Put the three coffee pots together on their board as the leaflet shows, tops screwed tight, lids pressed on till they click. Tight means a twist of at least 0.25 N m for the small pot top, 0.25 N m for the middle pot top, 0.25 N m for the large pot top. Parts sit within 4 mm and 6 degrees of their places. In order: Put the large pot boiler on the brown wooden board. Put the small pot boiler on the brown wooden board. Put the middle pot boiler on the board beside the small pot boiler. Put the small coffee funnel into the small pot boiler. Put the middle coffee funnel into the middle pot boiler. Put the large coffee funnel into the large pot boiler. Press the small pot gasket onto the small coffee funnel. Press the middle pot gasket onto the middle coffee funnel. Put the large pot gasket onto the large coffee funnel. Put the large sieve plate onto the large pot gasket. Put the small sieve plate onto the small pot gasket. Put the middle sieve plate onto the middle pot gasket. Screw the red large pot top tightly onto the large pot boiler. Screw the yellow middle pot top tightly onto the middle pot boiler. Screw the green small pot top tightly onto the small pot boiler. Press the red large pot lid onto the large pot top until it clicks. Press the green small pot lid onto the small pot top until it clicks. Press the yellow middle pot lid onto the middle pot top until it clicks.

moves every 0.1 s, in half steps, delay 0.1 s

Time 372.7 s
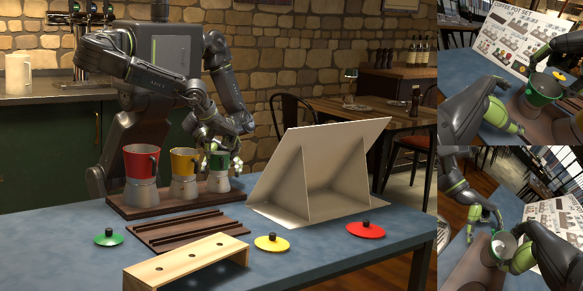C515 R509609639500600500585500553056t522512624i521586625m505579624r490543556l478542551e419538618 L510625658495562421400500506091t514507624i524401626m507400625r490459561l478461557e529609759

R499500504500462500500t495522497m501496500 L505492547r500500502l500500502
R499500504500472500500t495521497i501485499 L502494527
R499500502499482502500 Lr500501501
R497500501499490502500t499522497 Lr500501501
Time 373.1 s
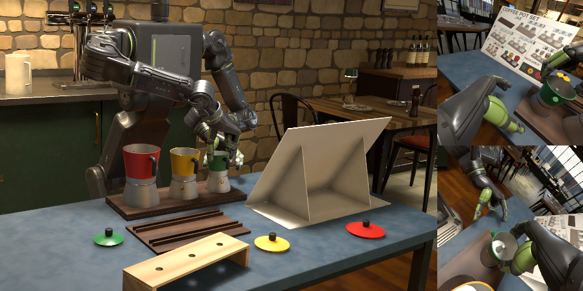C515 R509609639501600500567500574056t517512624i523586625m505580625r490543556l478542551e423542619 L511624668495562421400500506089t515505625i524401626m507401625r490459565l478461560e532608768

hold
Rt499523497m501494499 L499498502
hold
hold
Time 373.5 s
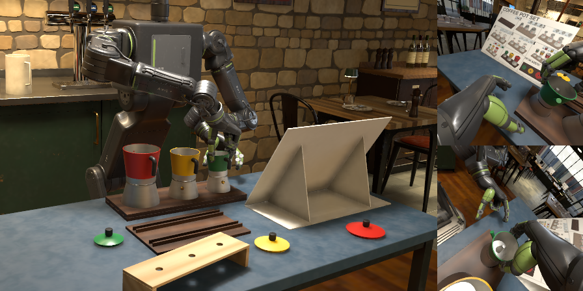C515 R509609639500600500564500577056t516512624i523586625m505581625r490543556l478542551e424543619 L510624668495562421400500506089t515505625i524401626m507401625r490460566l478461560e532608768

hold
Rt501524496i499484499m500492499
R499500502t502525496
R502500501500502500500
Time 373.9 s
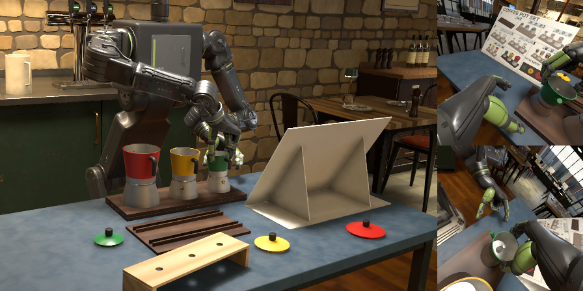C515 R509609639500600500564500577056t514512624i524586625m506581625r490543556l478542551e424543619 L510624668495562421400500506089t515505625i524401626m507401625r490460566l478461560e532608768

R503500499500504500500
R506502496500506500500
R506502496498508499500
R505500498
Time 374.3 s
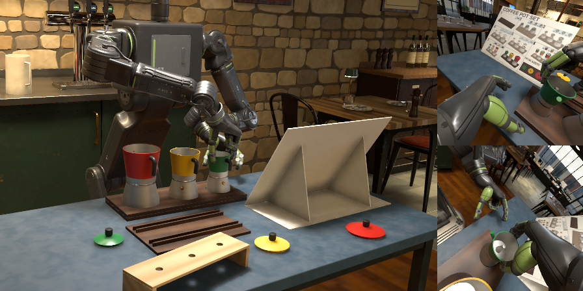C515 R510610638500600500567500574056t514512624i524586625m506581625r490543556l478542551e424543619 L510624668495562421400500506089t515505625i524401626m507401625r490460566l478461560e532608768

R503498499500504500500t501512499i499492500m500496499
Rt501500500i499500500m500499500
R499494502t500498500i500502500m500502500
R499490502t500496500i500504500m500504500
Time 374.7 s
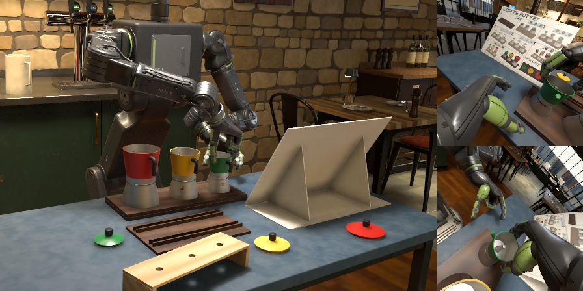C515 R511610638500600500569500572058t514511624i524586625m506581625r490543556l478542551e424543619 L510624668495562421400500506089t515505625i524401626m507401625r490460566l478461560e532608768

R501482503t500489500i500511500m500512500r500499502l500499501
R501474503t501484499i500511500m500515500r500497503l501497503
R499470502t501489500i500507500m500511500r500499505l500499504e503480499
R497470501t501496500i500501500r500499503l500499503
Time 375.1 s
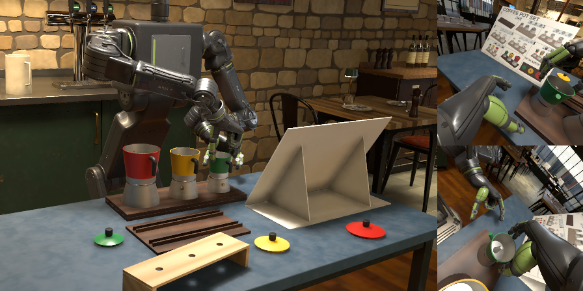C515 R511606638500600500569500572083t514498624i524598626m506595625r490541558l478540553e424540619 L510624668495562421400500506089t515505625i524401626m507401625r490460566l478461560e532608768

R499474502i500498500r500501505l500501504
R499480502r500499505l501499504
R499490502r500499505l501499504
R499496502
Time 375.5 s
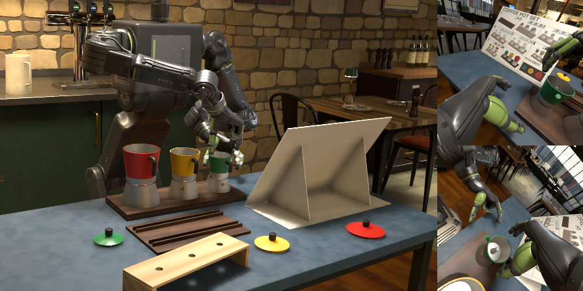C515 R511602637500600500569500572085t515496624i524596626m506597625r490541563l478540557e424538619 L510623668495562421400500506089t515505625i524401626m507401625r490460566l478461560e532608768

hold
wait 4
R499500502
hold
hold
